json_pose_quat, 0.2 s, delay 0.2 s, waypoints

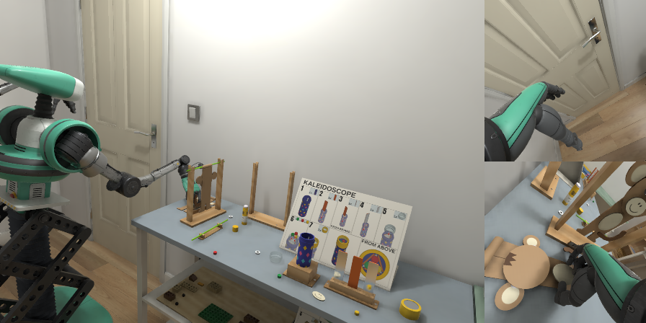R 579 -336 12, -3 1 -100, -28 -96 0, 23, tips 17 20 107, 17 72 108, 7 44 68, -10 42 60, -21 40 54. L 381 462 380, 0 0 -100, -100 0 0, 96, tips 15 12 123, 21 -106 124, 4 -106 125, -13 -107 122, -28 -104 102. Base. Camera -549 -1336 677, 81 52 -27, 56 -82 8
{"right": {"position": [0.579, -0.336, 0.012], "rotation": [0.004, -0.990, 0.143, 0.017], "gripper": 0.023, "thumb": [0.017, 0.020, 0.107], "index": [0.017, 0.072, 0.108], "middle": [0.007, 0.044, 0.068], "ring": [-0.010, 0.042, 0.060], "little": [-0.021, 0.040, 0.054]}, "left": {"position": [0.381, 0.462, 0.380], "rotation": [0.000, 0.707, -0.707, 0.000], "gripper": 0.096, "thumb": [0.015, 0.012, 0.123], "index": [0.021, -0.106, 0.124], "middle": [0.004, -0.106, 0.125], "ring": [-0.013, -0.107, 0.122], "little": [-0.028, -0.104, 0.102]}, "base": [0.000, 0.000, 0.000]}

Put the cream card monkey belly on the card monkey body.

{"right": {"position": [0.579, -0.337, 0.008], "rotation": [0.004, -0.990, 0.141, 0.019], "gripper": 0.007, "thumb": [0.017, 0.024, 0.106], "index": [0.018, 0.068, 0.107]}, "left": {"position": [0.380, 0.461, 0.380]}, "base": [0.000, -0.001, 0.000]}
